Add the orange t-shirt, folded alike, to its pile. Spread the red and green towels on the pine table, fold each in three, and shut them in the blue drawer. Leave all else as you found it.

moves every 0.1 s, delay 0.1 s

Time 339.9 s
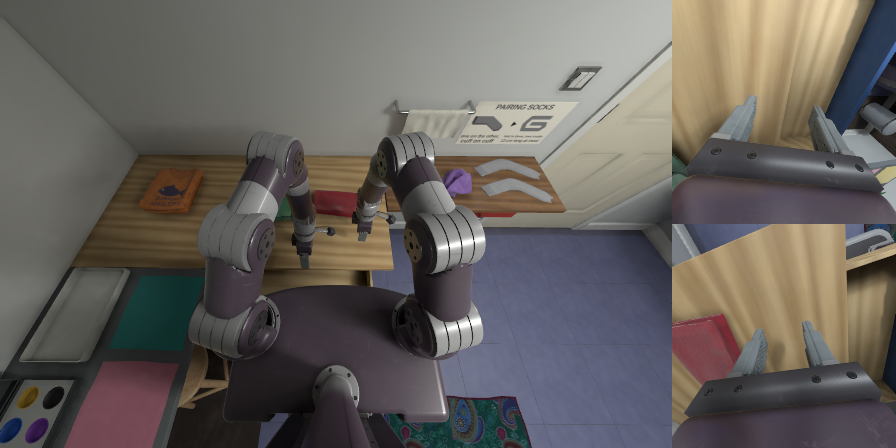C560 R527701349501600496487496401051e532579325 L473704326495597478495478403073e473580327 E500560

hold
R500500503 L501500507501500500500
R501501508 L502501517502501499495
R501502514500501500500 L504501527503502499500
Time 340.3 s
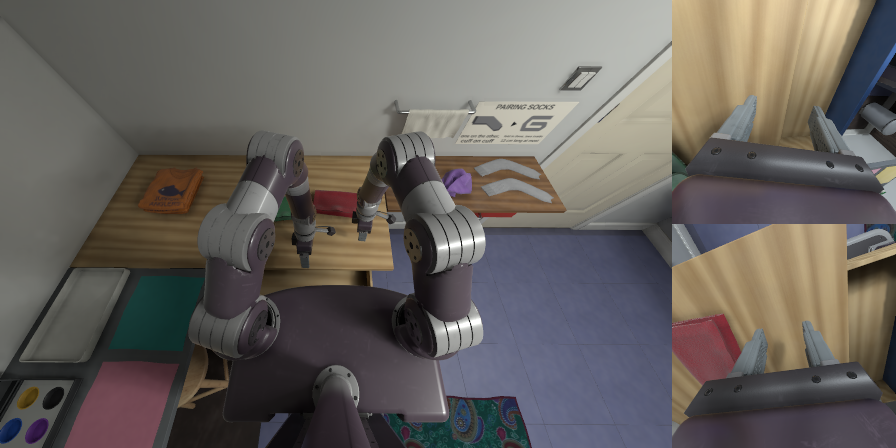C560 R527700349501600496487497401051e532579325 L473704328495598479495478402073e473580327 E500560

R501502517 L505500534503502499493
R501502518501501500500 L505500537503502499500
R501502518 L505501538504502499497
R502502518 L504501536504502499500
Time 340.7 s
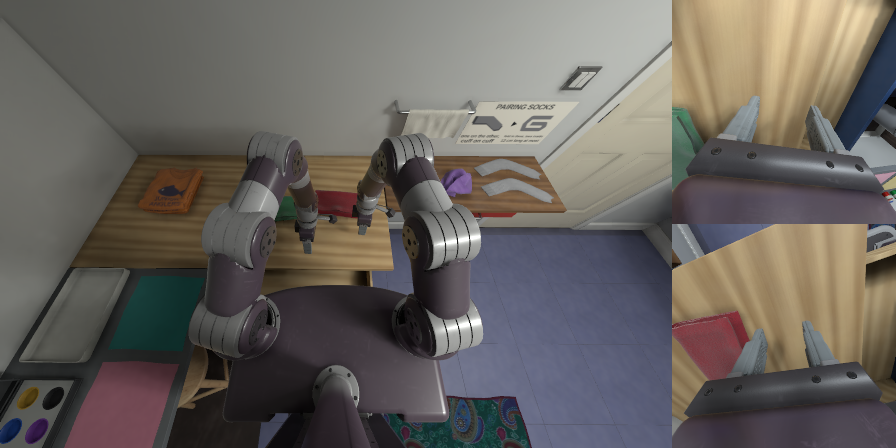C560 R527701357501600496486497401051e533582327 L475703342496598483492482402066e472582329 E500560

R502503518501501500500 L505500537505502498496
R502504518 L505501537505502498500
R502504519 L505501537504502499497
R501505518501501501500 L505501537504502499500
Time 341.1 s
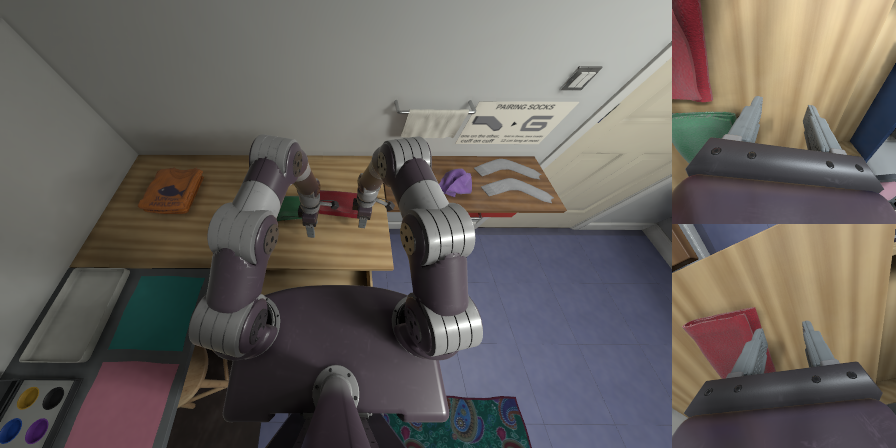C560 R528702365501600497485497401051e534586330 L478704358497599489488488401059e471586332 E500560

R501505518 L505501537505502499497
R502506517501500500500 L505504536505502499500
R502508517502500500500 L504506536505501499500
R502509514 L504508531504501499500
